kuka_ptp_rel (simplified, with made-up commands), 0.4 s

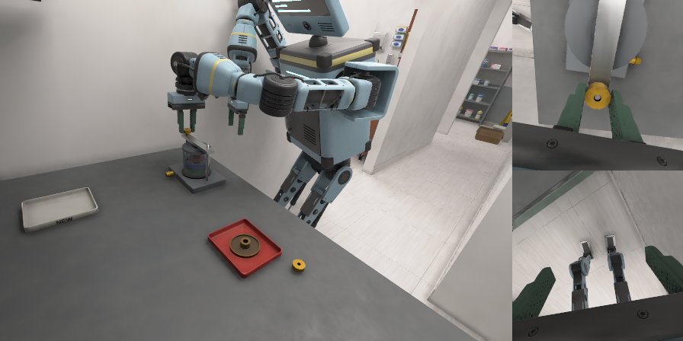R joints 160 -4 -147 122 -40 28 -115, 359 -71 118, 0 0 -100, 0 -100 0, 110. L joints 105 9 -78 63 81 -98 155, 583 52 160, 0 1 -100, 98 22 0, 29. Torso joints 466. Base. Camera 737 904 461, -41 -79 -46, -91 40 12

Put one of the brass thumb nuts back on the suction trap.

R: PTP_REL {A1 0.05, A2 0.08, A3 0.03, A4 -0.07, A5 0.02, A6 0.13, A7 -0.07}
L: PTP_REL {A1 0.68, A2 0.23, A3 -1.53, A4 0.04, A5 1.21, A6 1.18, A7 -40.99}
L: GRIP(0.0)
